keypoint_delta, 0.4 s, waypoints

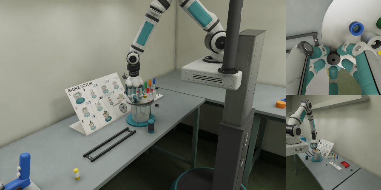R -63 489 1129, 0 100 1, 98 0 -22, 34, tips 0 -25 146, 24 -8 146, 15 20 146, -14 20 146, -23 -7 146. Base. Camera 673, -1 38 92, 100 4 0

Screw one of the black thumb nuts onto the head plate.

R501501500508501498492500501t500505500i496501500m497497500r502497500l504501500 B500500500
